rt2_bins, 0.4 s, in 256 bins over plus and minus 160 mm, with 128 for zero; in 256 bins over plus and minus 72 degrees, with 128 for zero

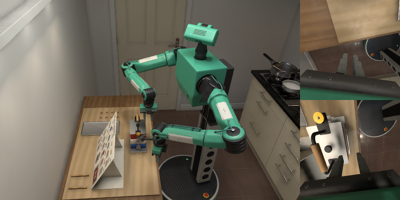R 401 45 237, 0 0 -100, -99 16 0, 35. L 439 397 242, 0 0 -100, -55 -83 0, 14. Base. Camera 760 1292 1308, -23 -79 -57, -96 27 2

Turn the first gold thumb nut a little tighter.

0 123 99 128 128 128 193 174 128 128 128 128 128 128 222 128 128 128
